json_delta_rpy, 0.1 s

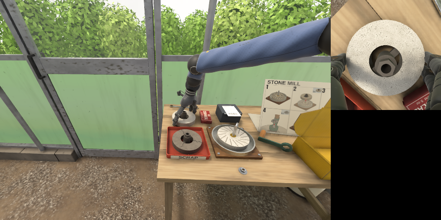R 861 -27 825, 11 12 -99, 77 -64 0, 146, tips 0 -87 177, 15 82 178, -15 81 178. Base. Head 7 32. Camera 146 7 1331, 84 10 -54, 12 -99 0

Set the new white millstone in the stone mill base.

{"arm": {"grip": 0.90, "thumb": {"thumb_x": 0.0, "thumb_y": 7.5, "thumb_z": 1.8}, "index": {"index_x": 0.0, "index_y": -4.2, "index_z": 1.8}, "middle": {"middle_x": 0.0, "middle_y": -3.0, "middle_z": 1.8}}}
